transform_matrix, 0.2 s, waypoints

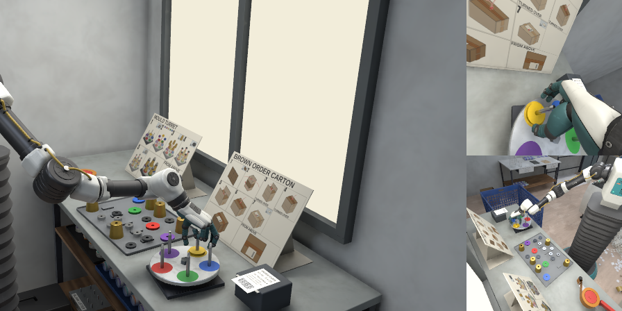R 376 -673 86, -1 0 -100, 42 -91 0, 58, tips 15 10 124, 24 84 126, 6 83 125, -10 40 66, -21 39 60. Base. Camera -786 -1403 827, 84 45 -31, 49 -87 7
matrix: 0.908 0.420 -0.006 0.376 0.420 -0.908 0.002 -0.673 -0.005 -0.005 -1.000 0.086; gripper: 0.058; thumb: 0.015 0.010 0.124; index: 0.024 0.084 0.126; middle: 0.006 0.083 0.125; ring: -0.010 0.040 0.066; little: -0.021 0.039 0.060
base: 0.000 0.000 0.000

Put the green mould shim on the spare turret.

matrix: 0.834 0.552 -0.006 0.393 0.552 -0.833 0.006 -0.635 -0.001 -0.008 -1.000 0.159; gripper: 0.059
